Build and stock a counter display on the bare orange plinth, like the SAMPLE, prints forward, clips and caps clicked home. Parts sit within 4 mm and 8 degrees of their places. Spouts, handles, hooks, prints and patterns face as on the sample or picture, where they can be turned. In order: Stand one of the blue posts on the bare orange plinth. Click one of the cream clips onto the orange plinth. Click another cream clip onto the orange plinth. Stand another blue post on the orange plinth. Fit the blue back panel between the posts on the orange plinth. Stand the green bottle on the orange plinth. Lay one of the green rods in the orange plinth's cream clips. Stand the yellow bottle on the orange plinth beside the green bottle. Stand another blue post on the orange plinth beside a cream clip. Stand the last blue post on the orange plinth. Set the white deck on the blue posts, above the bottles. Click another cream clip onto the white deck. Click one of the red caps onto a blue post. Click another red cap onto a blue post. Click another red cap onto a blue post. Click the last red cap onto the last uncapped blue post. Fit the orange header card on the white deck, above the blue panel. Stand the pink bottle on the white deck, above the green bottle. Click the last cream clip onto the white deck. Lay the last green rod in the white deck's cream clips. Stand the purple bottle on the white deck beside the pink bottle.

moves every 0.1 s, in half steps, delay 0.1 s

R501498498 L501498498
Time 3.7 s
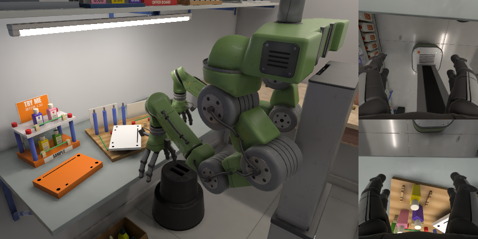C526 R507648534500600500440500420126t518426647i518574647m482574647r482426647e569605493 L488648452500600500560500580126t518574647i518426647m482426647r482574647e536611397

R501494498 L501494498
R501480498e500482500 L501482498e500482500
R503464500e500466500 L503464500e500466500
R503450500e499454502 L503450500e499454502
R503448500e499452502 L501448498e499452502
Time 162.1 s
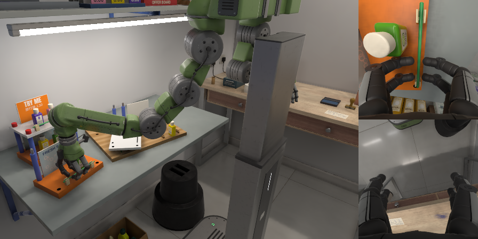C526 R664638621500600500440500580126t518426647i518574647m482574647r482426647e607593573 L408658451500600500589500454014t518515630i518485630m482485630r482515630e481610469

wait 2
Lt500501501i500499501m500499501r500500501
Lt500507507i500493507m500493507r500507507
Lt500523515i500475516m500475516r500525516
L502498501t500543517i500460517m500460517r500540517
Lt500549510i500453510m500453510r500547510
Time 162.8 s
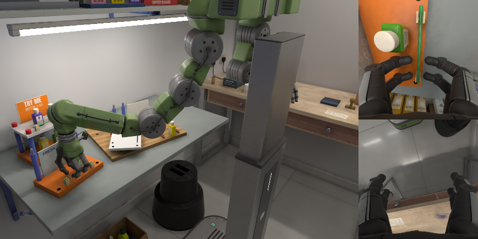C526 R664638621500600500440500580126t518426647i518574647m482574647r482426647e607593573 L408657451500600500589500454041t518529641i518471642m482471642r482529642e481610469

Lt500535502
Lt500519498i500478498m500478498r500522498
Li500490498r500510498
hold
L501496498499498502500t500495499i500502499m500502499r500499499
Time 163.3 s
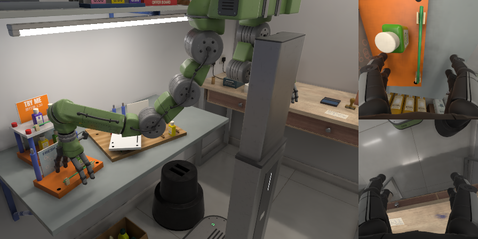C526 R664638621500600500440500580126t518426647i518574647m482574647r482426647e607593573 L408656452500600500589500454126t518574647i518427647m482427647r482573647e481610469

L504478495499496504500t500487500i500508500m500509500r500492500
L506454495498494509500t500487500i500511500m500511500r500489500
L513434500498492516500t500490500i500511500m500511500r500489500
L518428509500490520500t500494499i500510499m500511499r500490499
L520436523501494521500t500496499i500510499m500510499r500490499
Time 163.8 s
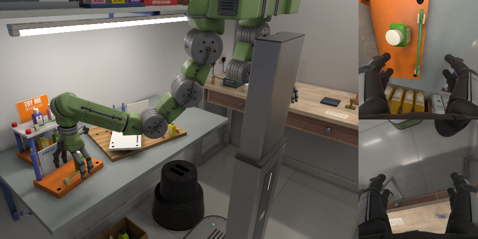C526 R664638621500600500440500580126t518426647i518574647m482574647r482426647e607593573 L409646451491600498591507458104t518559647i518439647m482439647r482561647e485611470

L522450537501500518500t500496500i500511500m500511500r500489500
L526468558502508517500t500495500i500512500m500512500r500488500
L530482573504514518500t500493500i500512500m500513500r500488500
L533496583505516516500t500492500i500512500m500512500r500488500
L534504584505518514500t500492500i500512500m500512500r500488500
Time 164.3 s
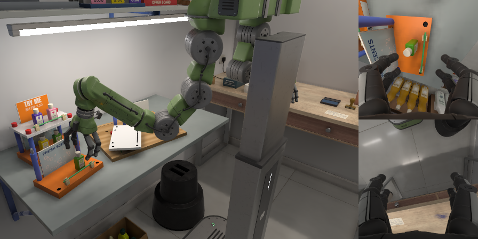C526 R664638621500600500440500580126t518426647i518574647m482574647r482426647e607593573 L415636466473596501586524454079t518551646i518456647m482457646r482544647e498617476

L533510585503520512500t500492500i500512500m500512500r500488500
L535512587502522511500t500491500i500512500m500512500r500488500
L536514585502522511500t500491500i500511500m500510500r500489500
L537516583500524510500t500488500i500505500m500505500r500495500
L537516581498524509500t500488500i500504500m500504500r500496500
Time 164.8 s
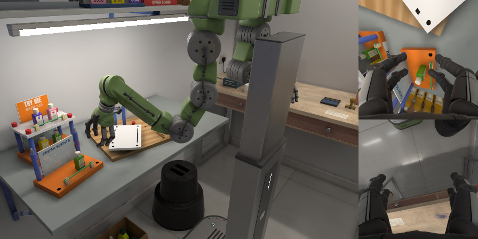C526 R664638621500600500440500580126t518426647i518574647m482574647r482426647e607593573 L424639489464593508572534440049t518538646i518472647m482473647r482528647e513622481

L540516580500524507500t500492500i500501500m500501500r500499500
L542516580501524506500t500498500i500508499m500507499r500492499
L546512578499526504500t500499500i500501500m500501500r500499500
L550508576496528502500t500498500i500502500m500502500r500498500
L554506574494530501500t500494499i500505499m500505499r500495499
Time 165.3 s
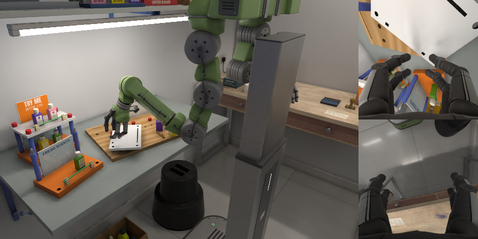C526 R664638621500600500440500580126t518426647i518574647m482574647r482426647e607593573 L436643511461591515554536424035t518529647i518477646m482477646r482523646e524624480

L559500568494530498500t500497500i500498500m500498500r500502500
L564496564492530494500r500502500
L570492560492530491500
L573490553490532490500
L578488546488532486500
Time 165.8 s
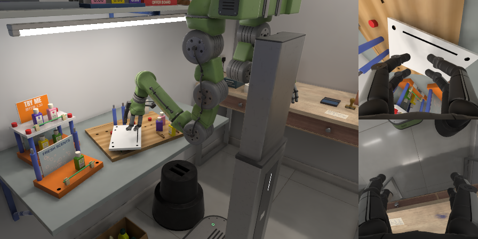C526 R664638621500600500440500580126t518426647i518574647m482574647r482426647e607593573 L453642529469593517532528409033t518525646i518476646m482476646r482524646e526623479

L580486540486532485500
L581484536486532485500
L583484533485532484500
L584484531483532482500
L585486527483532482500
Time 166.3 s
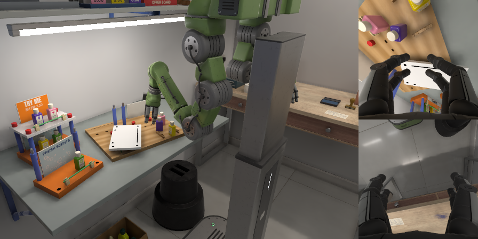C526 R664638622500600500440500580126t518426647i518574647m482574647r482426647e607593573 L475638540485598511507512401034t518525646i518475646m482475646r482524646e525615481

L580490520485528481500
L568498516488524483500
Re500502500 L544508511491516488500e501466498
L522518504495508494500e501488498
L507514500e501502498
